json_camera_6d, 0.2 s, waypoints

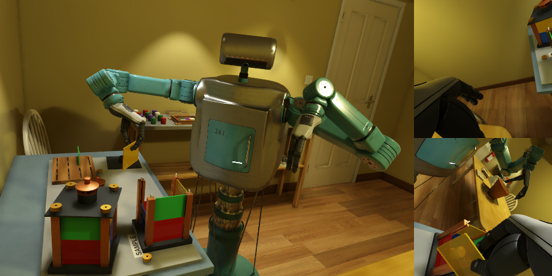R -241 26 951, -6 99 8, 99 7 -14, 0, tips 15 39 124, 23 52 125, 6 51 125. L 254 65 858, -11 95 29, 42 -22 88, 96, tips 15 12 123, 21 -106 124, 4 -106 125. Base. Camera 1384, 11 -95 -29
{"right": {"position": [-0.241, 0.026, 0.951], "rotation": [0.142, -0.075, 0.987, 0.988, 0.070, -0.137], "gripper": 0.000, "thumb": [0.015, 0.039, 0.124], "index": [0.023, 0.052, 0.125], "middle": [0.006, 0.051, 0.125]}, "left": {"position": [0.254, 0.065, 0.858], "rotation": [-0.902, -0.220, 0.372, 0.418, -0.222, 0.881], "gripper": 0.096, "thumb": [0.015, 0.012, 0.123], "index": [0.021, -0.106, 0.124], "middle": [0.004, -0.106, 0.125]}, "base": [0.000, 0.000, 0.000]}

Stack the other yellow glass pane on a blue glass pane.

{"right": {"position": [-0.183, 0.047, 0.873], "rotation": [-0.333, -0.106, 0.937, 0.942, -0.070, 0.327], "gripper": 0.000, "thumb": [0.017, 0.055, 0.117], "index": [0.022, 0.045, 0.121], "middle": [0.005, 0.043, 0.121]}, "left": {"position": [0.254, 0.066, 0.858], "rotation": [-0.901, -0.222, 0.372, 0.419, -0.223, 0.880], "gripper": 0.096, "thumb": [0.015, 0.012, 0.123], "index": [0.021, -0.106, 0.124], "middle": [0.004, -0.106, 0.125]}, "base": [0.000, 0.001, 0.000]}
